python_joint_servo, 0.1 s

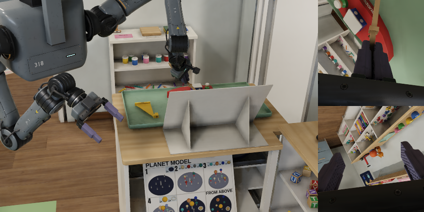R joints 8 -4 -21 133 -8 -84 30, 506 -47 1045, 77 32 -54, -16 93 32, 94. L joints -17 120 -29 128 -68 -19 -45, 176 605 902, -25 53 -81, 1 -84 -55, 8. Torso joints 384. Base. Camera 1474 -658 1746, -67 57 -48, 65 76 0
right.servo_j([0.142, -0.062, -0.367, 2.314, -0.146, -1.473, 0.522])
right.gripper.move(0.094)
left.servo_j([-0.294, 2.089, -0.498, 2.242, -1.191, -0.334, -0.789])
left.gripper.move(0.008)
torso.move(0.384)
base.move(0.000, 0.000, 0.000)

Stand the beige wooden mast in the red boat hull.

right.servo_j([0.143, -0.062, -0.368, 2.313, -0.146, -1.473, 0.523])
left.servo_j([-0.280, 2.143, -0.537, 2.208, -1.205, -0.171, -1.069])
left.gripper.move(0.000)
